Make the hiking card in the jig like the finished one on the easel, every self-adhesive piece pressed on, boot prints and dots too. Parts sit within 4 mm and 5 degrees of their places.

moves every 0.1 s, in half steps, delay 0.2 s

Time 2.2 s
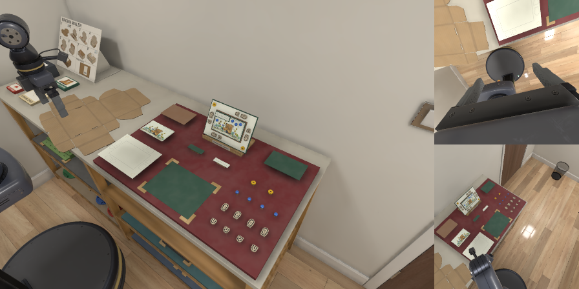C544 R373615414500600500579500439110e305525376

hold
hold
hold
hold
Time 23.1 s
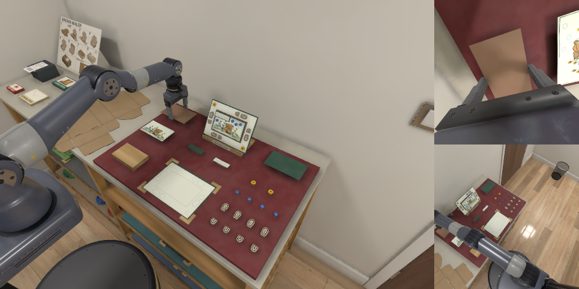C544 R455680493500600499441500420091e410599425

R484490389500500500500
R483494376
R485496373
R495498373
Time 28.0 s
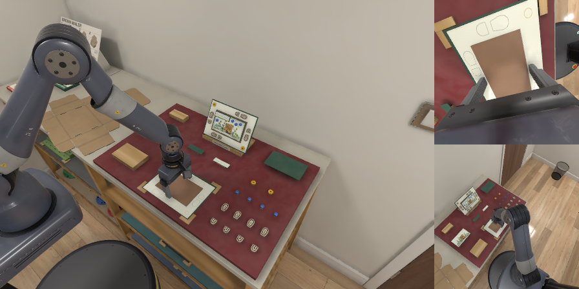C544 R466685389500600500441500420095e424554374

R469498458
R472500464
R480504473
R489508485
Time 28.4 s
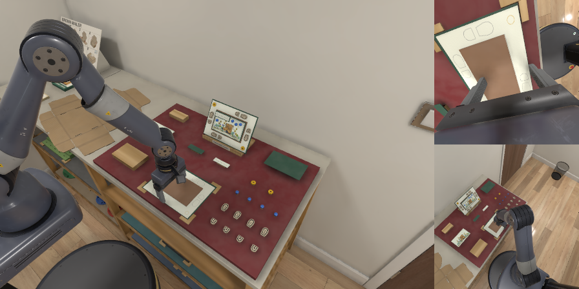C544 R461684382500600500441500419095e422551370

R496510496
R500510500
R500510500
hold
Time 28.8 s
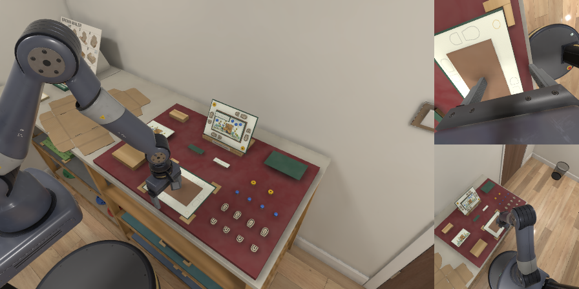C544 R458686379500600500441500420095e422551368

hold
hold
R498498500
R498486500
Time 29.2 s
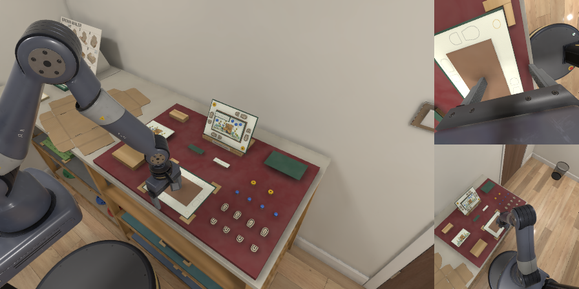C544 R458686379501600501441501419095e422551368

R500476500
R498472500500496500500
R492472503500476500500
R485470509500452500460
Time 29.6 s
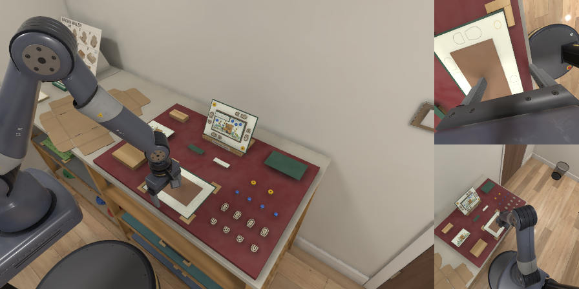C544 R458682379501600500441500419095e420549368

R479476517500426500460
R474482522500406500460
R472488524498400500460
R472492522498400500460
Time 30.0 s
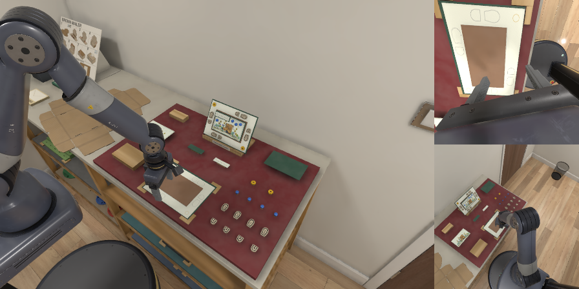C544 R454677382501600500482501402077e415545368

R472496522500398500467
R473498520500402500500
R477498516500420500500
R483500513500442500500
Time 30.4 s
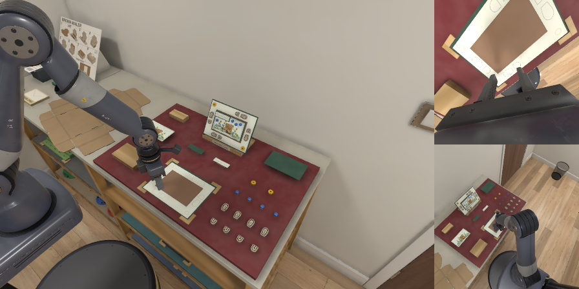C544 R448676387501600500555500416041e411543371

R492500505500470500500
hold
hold
R500500500500500502500
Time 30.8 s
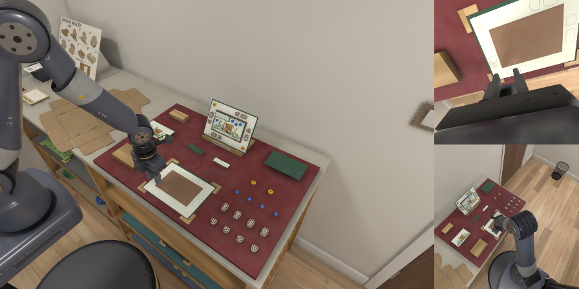C544 R446675389501600500581499441031e409542372

B500495500
R500500500500500500500 B500486500
B500476500
R502500496 B501467500
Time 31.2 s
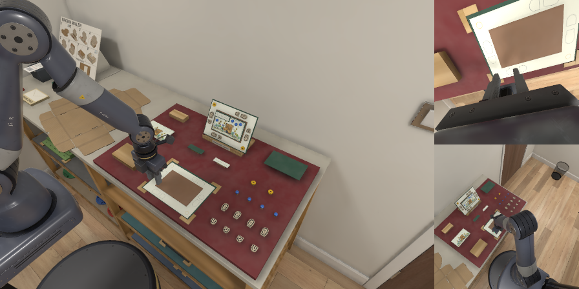C544 R446675388500600500581500441031e410542372

B501458500
B501451500
B501445499
B501440499
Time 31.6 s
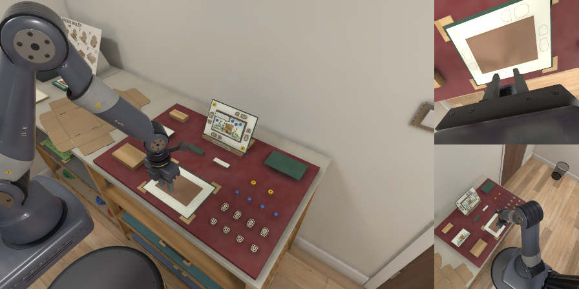C544 R460676379500600500581500441031e421542364

B501436500
B501434500
B502432500
B502433500
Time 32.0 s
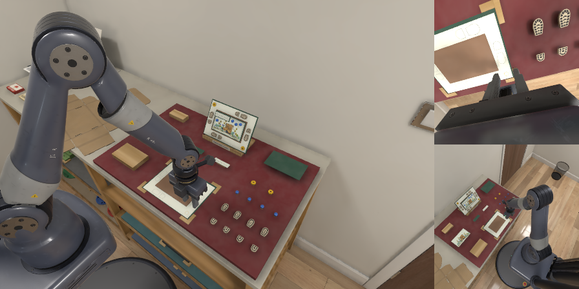C544 R482676363500600500581500441031e443542349

B501435500
B501438499
B501445499
B501450500
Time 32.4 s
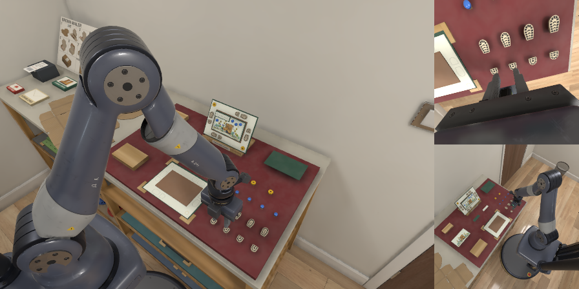C544 R506676346500600500581500441031e467542332

B501457500
B501465500
B500475500
R496498502 B500484500
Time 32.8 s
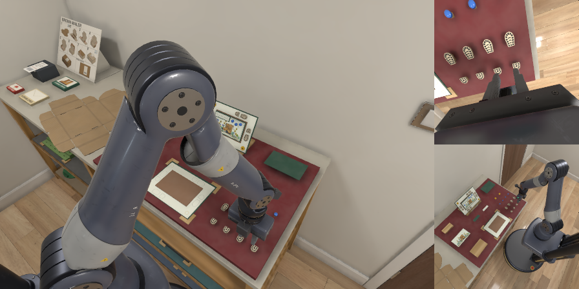C544 R524676334500600500581500441031e486542319

hold
hold
hold
hold
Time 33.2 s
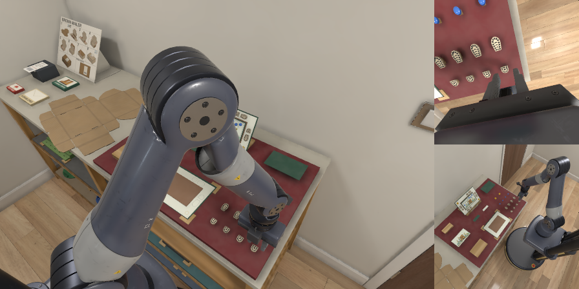C544 R528676331500600500581500441031e492542315

hold
R498508500
R496518502
R498524500
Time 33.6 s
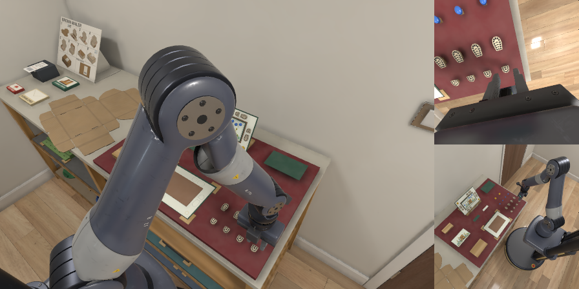C544 R528676331500600500581500441031e492542315

R500522500
hold
R498502500
hold
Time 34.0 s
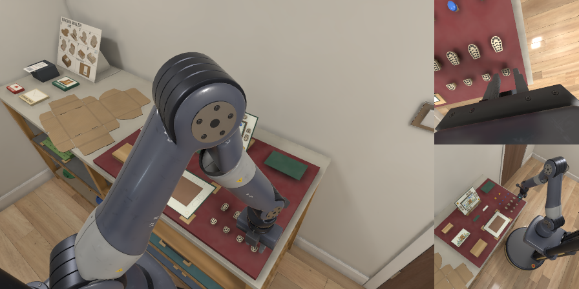C544 R528681332500600500581500441031e495545317

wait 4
R500508498
R498514496
R498514498
R498510498
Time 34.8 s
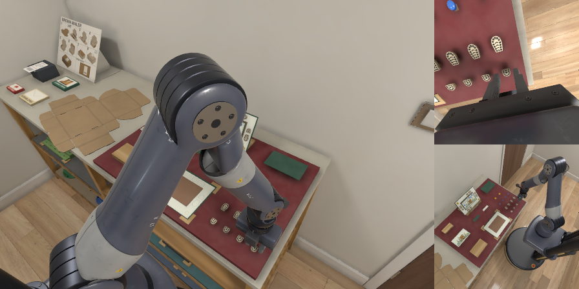C544 R528681332500600500581500441031e496546317

R500508500
hold
R500502500
R498500498500502500483
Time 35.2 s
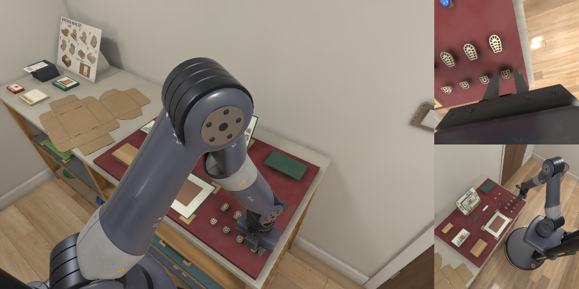C544 R527684331500600500581500441031e498547318

hold
hold
R500500500
hold
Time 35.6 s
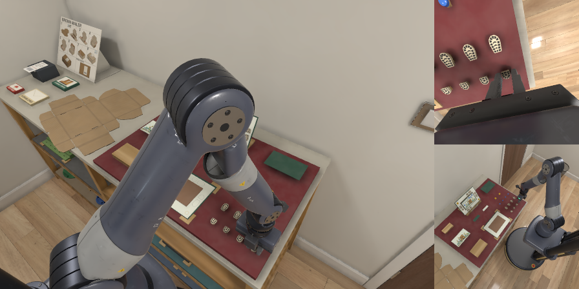C544 R527684331500600500580500440019e498547318

hold
R498490500500500500496
R496480502
R479476515
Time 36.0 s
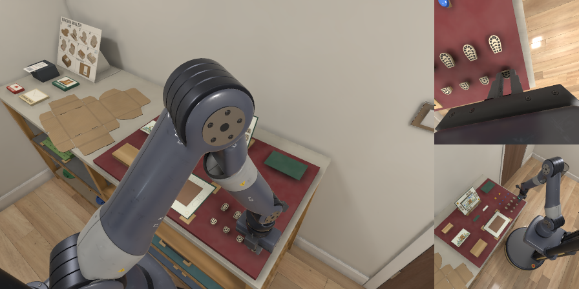C544 R527684331500600500580500440017e498547318

R458478533
R434486554
R415494568
R409498574
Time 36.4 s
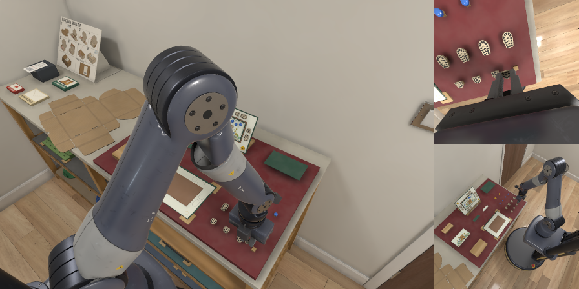C544 R521679337500600500580500440017e492544319

R407498574502498500500
R409498574
R407498574
R407498574
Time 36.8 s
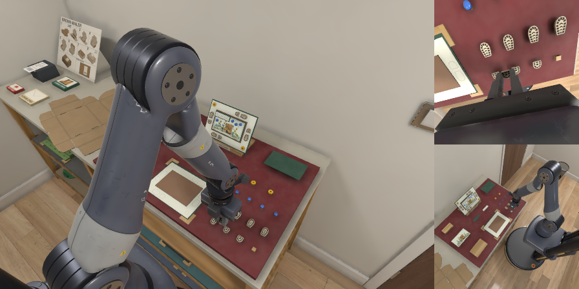C544 R501679353501600500581499441017e481542329

R409498574
R408498578
R408498576
R409500574
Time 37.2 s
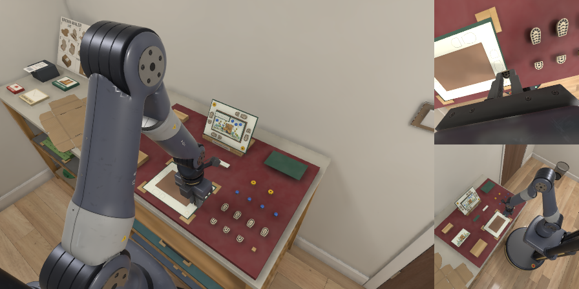C544 R480679370501600500581499441017e468542339

R406500576
R408498576
R411500572
R426508561
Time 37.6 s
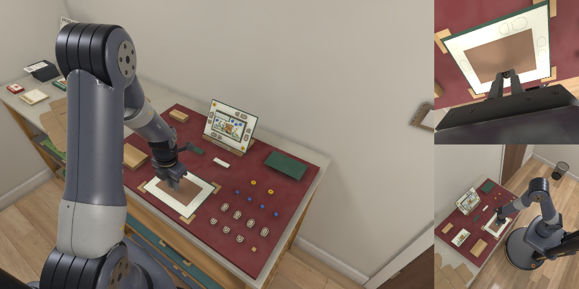C544 R460679386501600500581499441017e454544347

R445516546
R470520524
R489520507
R500512500
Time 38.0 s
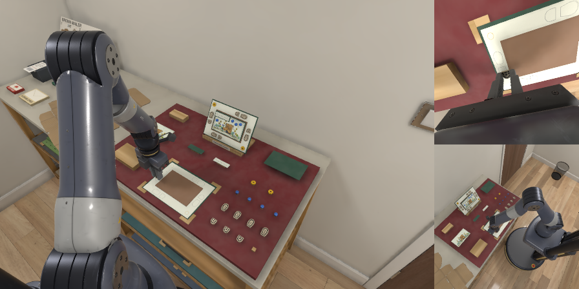C544 R445681398501600500581499441017e444549354

hold
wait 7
R502498496
hold
R502498498
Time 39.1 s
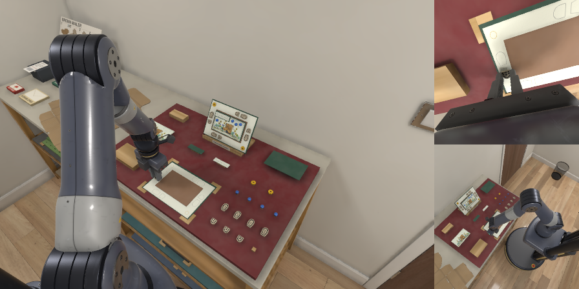C544 R445683399501600500581500441017e444551356

hold
hold
R502502502
R502506504
R502506502
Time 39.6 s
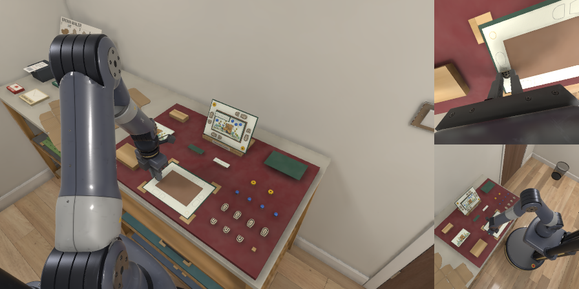C544 R445683399501600500581500441017e444551356

R502506500
hold
R500502498
hold
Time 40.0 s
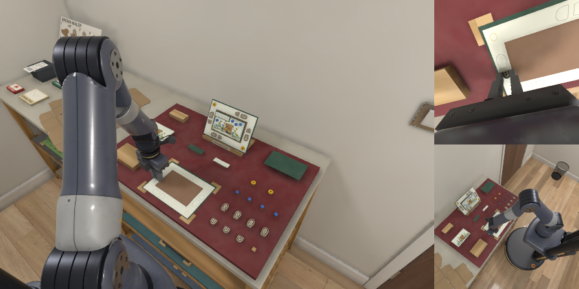C544 R445685400501600500581500441017e444553358

R500500498500502500510
R500498498500502500505
hold
hold
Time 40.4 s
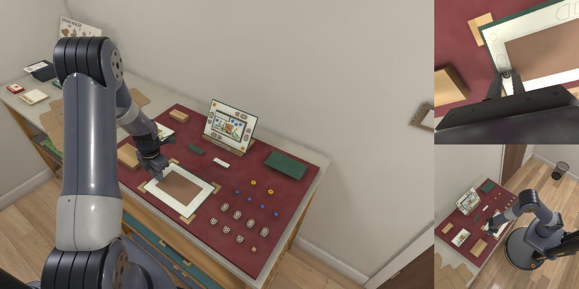C544 R445685400501600500580499440026e444553358

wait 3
R502494498
R502488496
R507488492
R513490491
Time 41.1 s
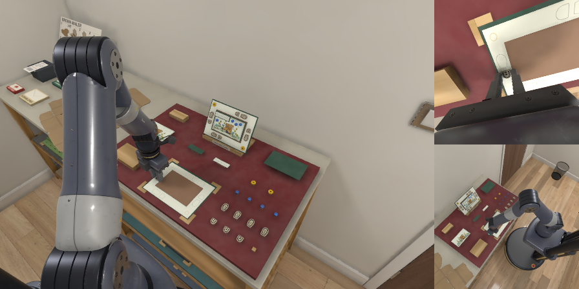C544 R445685400501600500580499440022e444553358

R515498489
R515504489
R511506493
R504508496
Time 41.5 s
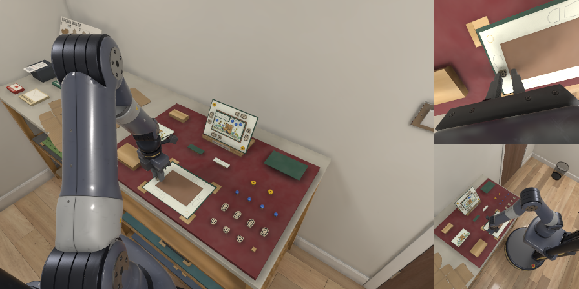C544 R447683398501600500580500440022e445551356

R500508498
R500506498
R500506498
hold
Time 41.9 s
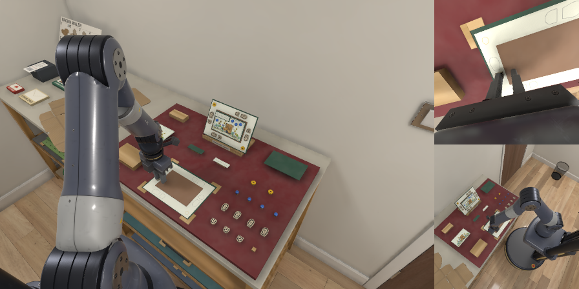C544 R448685398501600500580500440022e446552357

hold
R500494498
R500484496
R504476496
R513476491
R540480475
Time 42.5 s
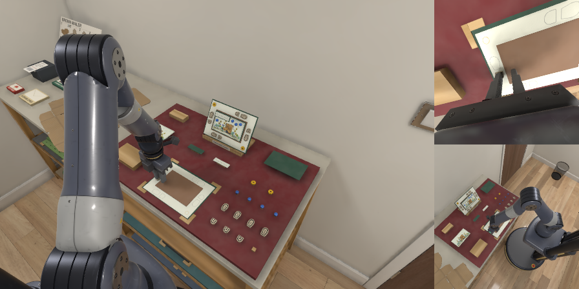C544 R448683397501600500580500440022e446551356

R569484459500500500510
R588490448
R599496439
R605498435
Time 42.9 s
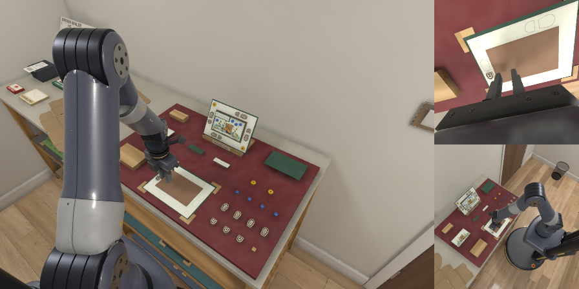C544 R457679392501600500580500440022e451547351

R605496435
R605496437
R607498437
R607498437
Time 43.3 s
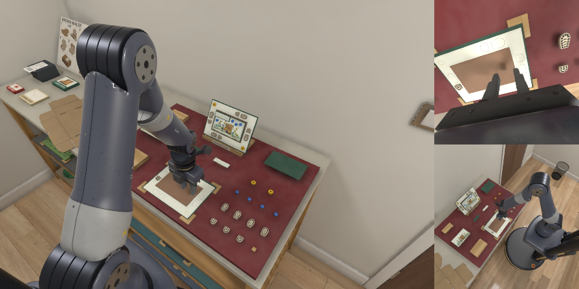C544 R479678379500600500580500440032e465544344

R605498435
R605498437
R605498437
R607498437
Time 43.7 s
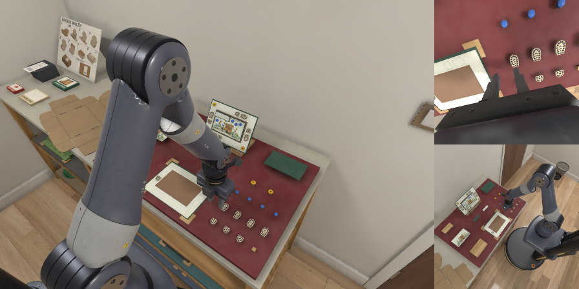C544 R502678365500600500580500440032e478544336

R605498437
R596502445
R580508451
R550512469
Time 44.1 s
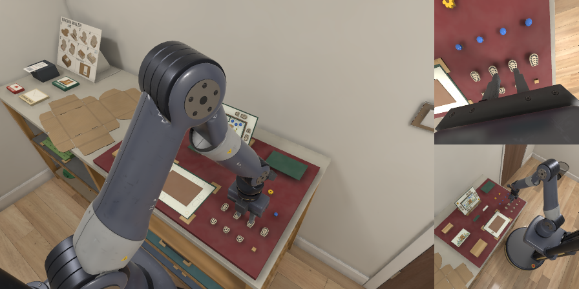C544 R525678352500600501580500440032e491546327

R523514488
R506508498
hold
hold
